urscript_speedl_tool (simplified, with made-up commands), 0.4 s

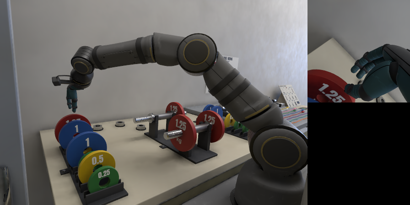R -288 145 635, -10 98 15, -56 -19 80, 21, tips 13 23 104, 20 56 105, 5 56 105. Base. Camera 301, 1 18 98, 100 -4 0

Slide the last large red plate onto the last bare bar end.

speedl(in_tool([0.001, -0.019, 0.098, 0.00, 0.00, 0.00]), a=5)
rq_move(190)
set_thumb([0.000, 0.000, 0.000])
set_index([0.000, 0.000, 0.000])
set_middle([0.000, 0.000, 0.000])
set_base([0.000, 0.000, 0.000])
